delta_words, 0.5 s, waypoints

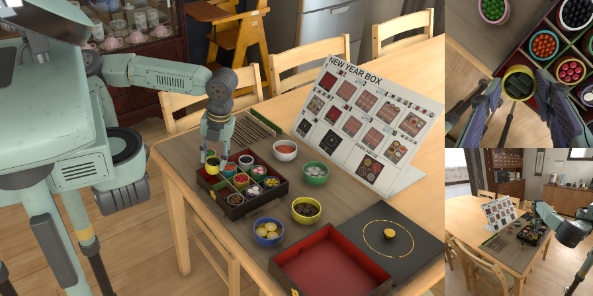R -47 700 878, -13 99 4, 95 14 -28, 45. Base. Camera 1523, -2 60 80, 100 3 0

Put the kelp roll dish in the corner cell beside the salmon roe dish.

R down 33 close 8 B500500500
